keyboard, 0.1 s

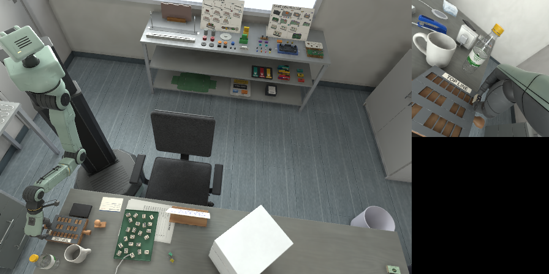R -774 1425 302, 0 100 0, -16 0 -99, 7, tips 19 38 148, 21 74 150, 9 54 76, -14 52 67. Base. Camera 1500, 4 84 55, 100 -5 0

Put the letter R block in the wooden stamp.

> f4 e1 x7
